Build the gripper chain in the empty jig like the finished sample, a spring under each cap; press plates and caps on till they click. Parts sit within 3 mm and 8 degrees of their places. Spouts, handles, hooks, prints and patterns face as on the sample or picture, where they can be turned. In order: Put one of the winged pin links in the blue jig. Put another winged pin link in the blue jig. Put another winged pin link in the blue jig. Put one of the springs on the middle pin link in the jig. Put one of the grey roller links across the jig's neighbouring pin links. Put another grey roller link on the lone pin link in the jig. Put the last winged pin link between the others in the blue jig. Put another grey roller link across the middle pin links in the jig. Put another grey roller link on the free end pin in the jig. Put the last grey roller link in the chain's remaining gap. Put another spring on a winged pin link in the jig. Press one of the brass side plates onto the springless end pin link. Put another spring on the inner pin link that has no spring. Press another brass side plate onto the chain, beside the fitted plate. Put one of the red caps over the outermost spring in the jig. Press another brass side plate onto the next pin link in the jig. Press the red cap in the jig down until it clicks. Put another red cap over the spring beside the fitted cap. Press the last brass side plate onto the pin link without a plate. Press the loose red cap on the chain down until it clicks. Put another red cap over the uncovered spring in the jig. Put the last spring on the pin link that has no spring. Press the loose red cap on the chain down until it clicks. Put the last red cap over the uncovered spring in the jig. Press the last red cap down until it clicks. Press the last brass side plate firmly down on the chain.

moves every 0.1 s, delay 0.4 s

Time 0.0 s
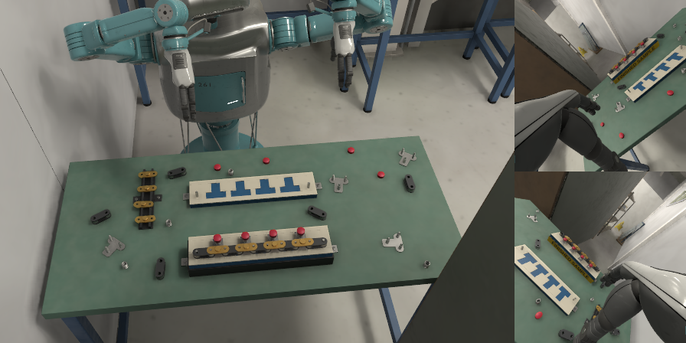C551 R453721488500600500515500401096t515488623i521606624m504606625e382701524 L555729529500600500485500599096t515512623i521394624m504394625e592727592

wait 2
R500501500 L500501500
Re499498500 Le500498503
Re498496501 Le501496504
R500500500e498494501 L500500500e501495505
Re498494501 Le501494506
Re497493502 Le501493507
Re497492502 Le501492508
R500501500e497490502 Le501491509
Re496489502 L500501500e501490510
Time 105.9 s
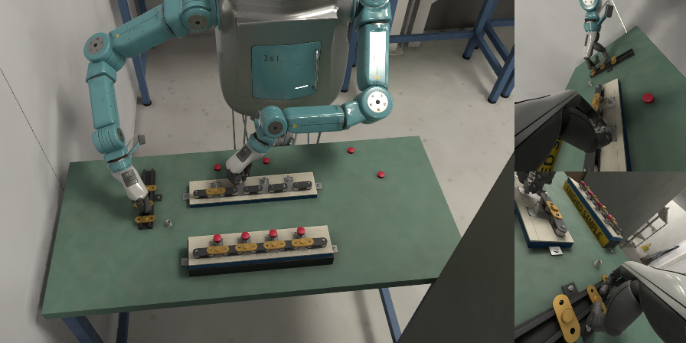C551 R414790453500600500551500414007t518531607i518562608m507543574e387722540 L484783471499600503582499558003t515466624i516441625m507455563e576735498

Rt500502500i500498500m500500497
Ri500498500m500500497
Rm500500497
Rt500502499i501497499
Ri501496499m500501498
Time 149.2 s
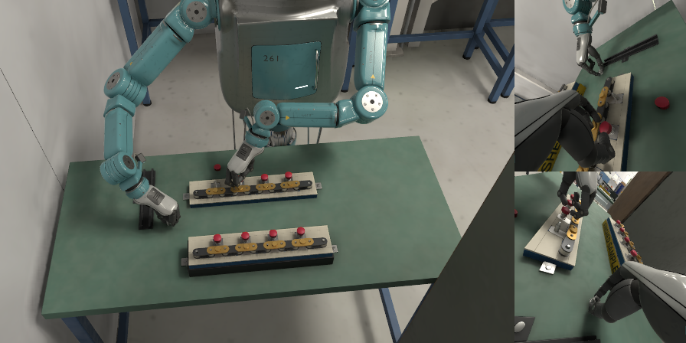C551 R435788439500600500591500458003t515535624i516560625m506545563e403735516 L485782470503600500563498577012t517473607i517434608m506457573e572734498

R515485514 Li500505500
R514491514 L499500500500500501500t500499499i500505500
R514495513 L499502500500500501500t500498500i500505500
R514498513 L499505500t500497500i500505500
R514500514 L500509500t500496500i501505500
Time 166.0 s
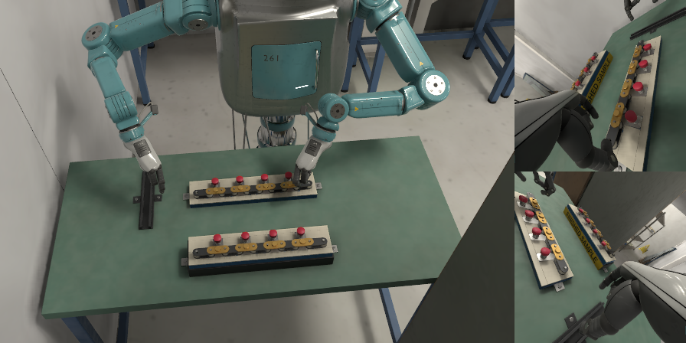C551 R426768460500600500551500414046t515505625i515588626m507543574e385718546 L529777467500600500553499585027t516482607i516425608m506456574e613730507

Lt500499500i500505500
Lt500497500i500505500
Lt500496500i500505500
Lt501496500i501505500
Lt501496500i501505500
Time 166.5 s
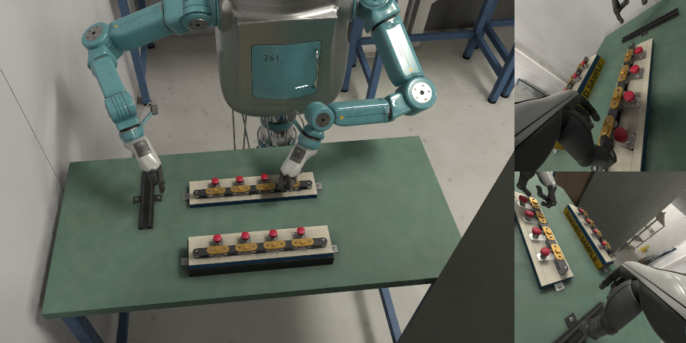C551 R426768460501600500551499414046t515505625i515588626m507543574e385718546 L521782466501600501556499583018t517477606i517432607m506456574e606733504

Lt501496500i501505500
Lt500496500i500505500
Lt500496500i500505500
Lt500496500i500505500
Lt500496500i501505500
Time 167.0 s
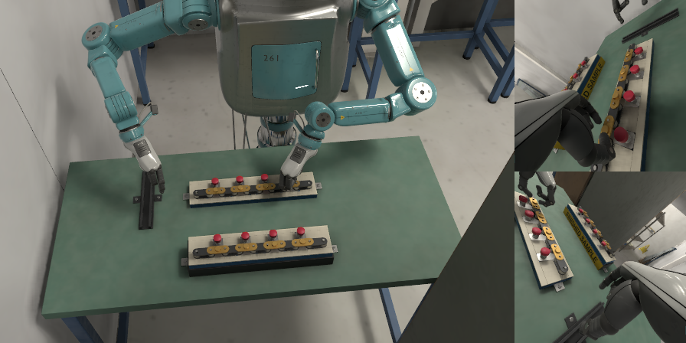C551 R426768460501600500551499414046t515505625i515588626m507543574e385718546 L521782466500600500556499583010t517473607i518439608m506456574e606733505

Lt500496500i501504500
Lt500496500
Lt500496500i500502500
Lt500496500
L500501500t500495500
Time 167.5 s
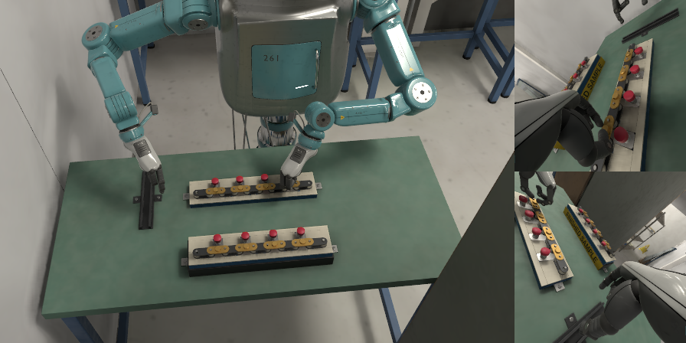C551 R426768460501600500551499414046t515505625i515588626m507543574e385718546 L521782466500600500556499583001t518467607i519446608m506456574e606733505

L500502500t500495499
L500504500t500499499i500501499
L500504499t500498498i500503498m500500498
L500503499m500500497
L500503499t501496498i501504498m500500497
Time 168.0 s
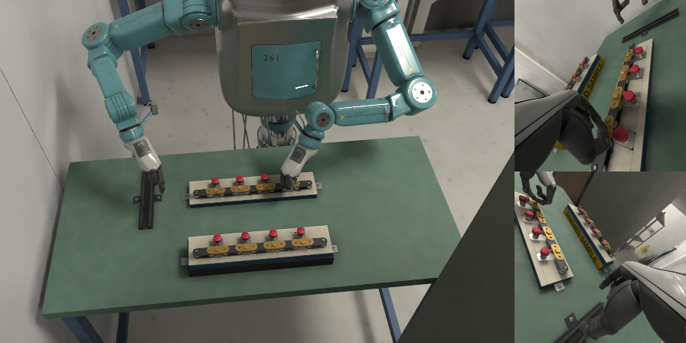C551 R426768460501600500551499414046t515505625i515588626m507543574e385718546 L521782466500600500556499583000t518461607i519449608m506456574e606733505

L500503499t501494497i501506497m500500497
L500503499m500500497
L500503499i501505497m500500497
L500504500m500500497
L500504501m500500497
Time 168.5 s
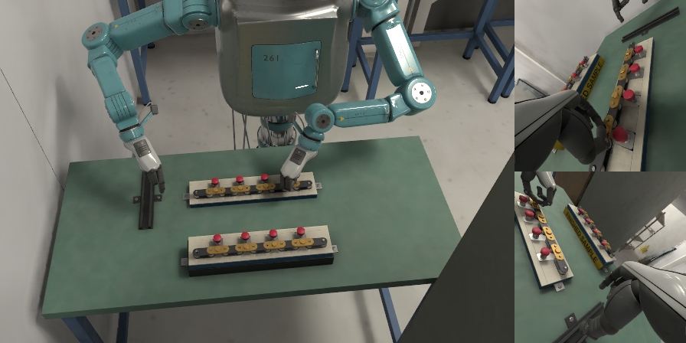C551 R426768460501600500551499414046t515505625i515588626m507543574e385718546 L521783466500600500556500583000t517460606i519449607m507456571e606733505

L500504501500501500500m500500497
Lm500500497
L501504501
Lm500499498
hold
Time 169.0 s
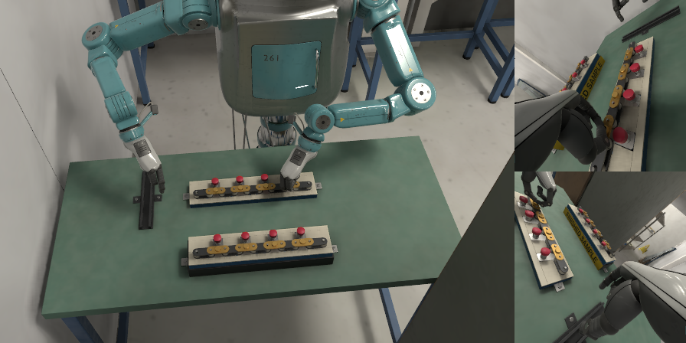C551 R426768460501600500551499414046t515505625i515588626m507543574e385718546 L521783466500600500556500583000t517460606i519450607m507456566e606734505

hold
L500500501t501496498i501503498
L502496501t500498499i500500499m500501504
L510493502500498500500t500506502i499491501m500503507
L520491503500496500500t500513501i498484501m499501509
L533487506500493500500t499517501i498481501m499500507
L542483508500492500500t497519500i497482500
L547477508500491500500t497515506i497481508m500499502e539482518
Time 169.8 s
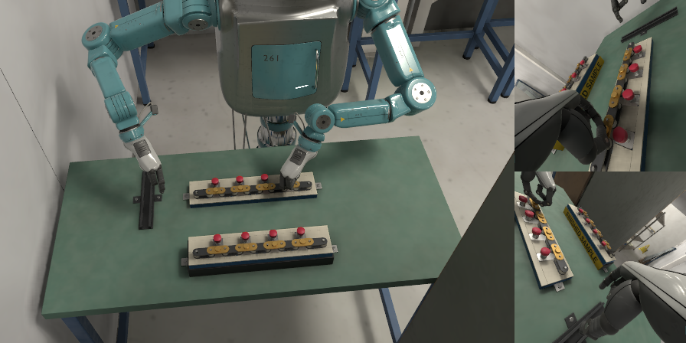C551 R426768460501600500551499414046t515505625i515588626m507543574e385718546 L521783466500600500557500582000t518460606i520449607m507455564e606733505

L548474508500491500500t498516512i498482514e539478519
L548475508500491500500t500513513e537477522
L546480508501491499500t499509509
L538489506501493499500t498503504
L527497505500495500500t500501501
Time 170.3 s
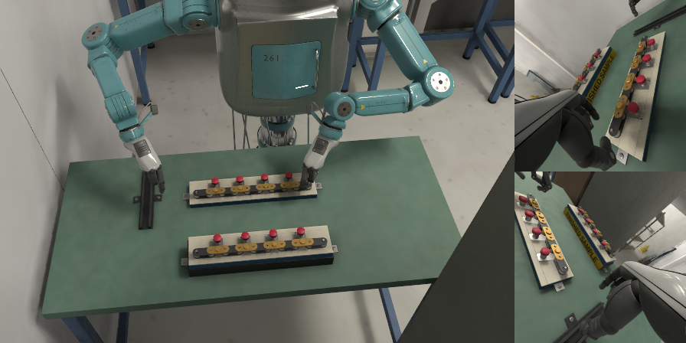C551 R426768460501600500551499414046t515505625i515588626m507543574e385718546 L538775469500600500547500588026t515481608i516425610m506457573e621729512

L514502503500497500500
L505504500
hold
hold
hold
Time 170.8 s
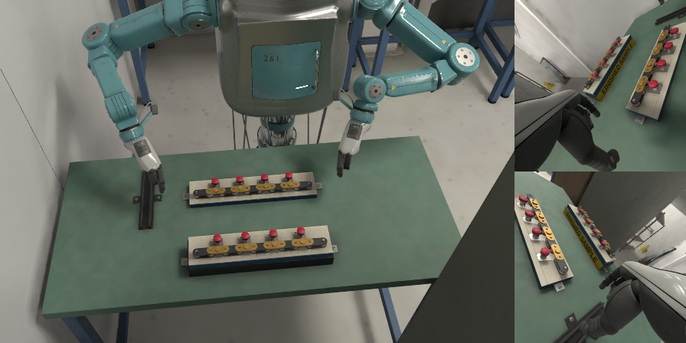C551 R426768460501600500551499414046t515505625i515588626m507543574e385719546 L559767473500600500534500594045t513494622i515412622m506456574e636720524

hold
hold
hold
hold
hold
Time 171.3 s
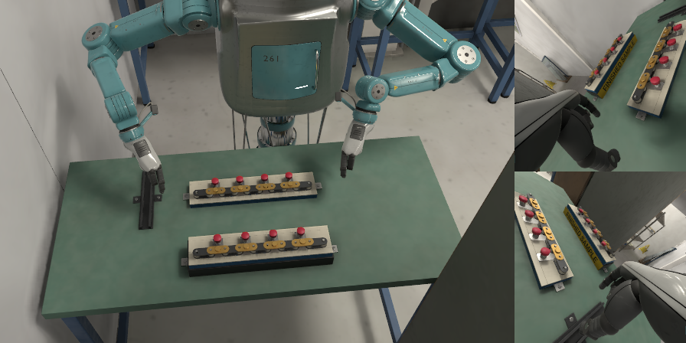C551 R426768460501600500551499414046t515505625i515588626m507543574e385719546 L561768473500600500533500594045t515494621i515412622m506456574e637720525

hold
hold
hold
hold
hold
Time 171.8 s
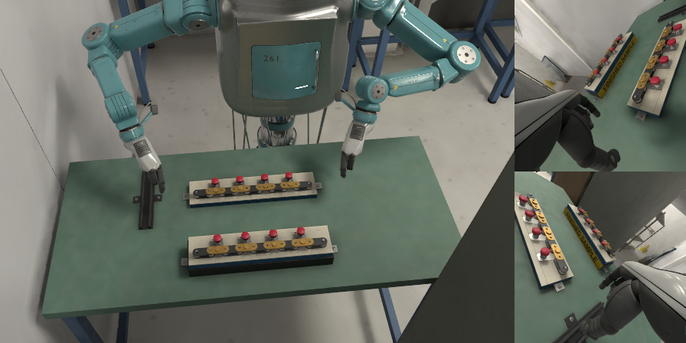C551 R426768460501600500551499414046t515505625i515588626m507543574e385719546 L561768473500600500533500594045t515494621i515412622m506456574e637720525

done
